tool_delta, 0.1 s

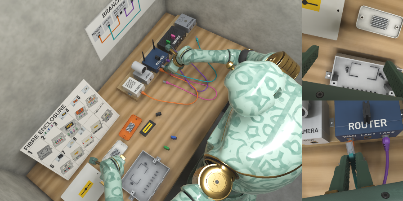R -49 1202 794, -50 83 26, 47 0 88, 12. L -297 1145 233, -22 96 15, 58 0 81, 110. Base. Camera 1303, -10 89 44, 99 11 0

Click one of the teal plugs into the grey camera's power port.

R509454503502504498488 L500500500 B500500500
